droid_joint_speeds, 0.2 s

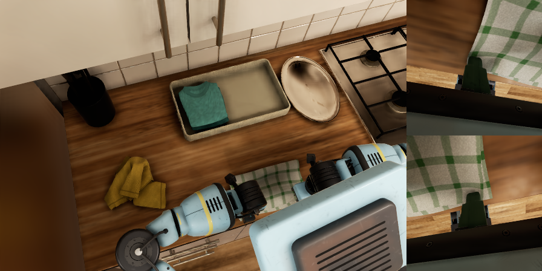R joints 134 35 -97 123 100 -85 87, 398 -115 924, -1 0 -100, -1 -100 0, 0. L joints 139 31 -103 120 -78 80 -94, 408 100 924, 0 0 -100, 0 -100 0, 0. Torso joints 362. Base. Camera 253 279 1944, 40 -13 -91, -29 -96 1

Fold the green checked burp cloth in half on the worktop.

[0.00, 0.12, 0.00, 0.05, -0.01, -0.02, -0.07, 1.00, 0.00, 0.00, 0.00, 0.00, 0.00, 0.00, 0.00, 1.00, 0.000, 0.000, 0.000, 0.00]
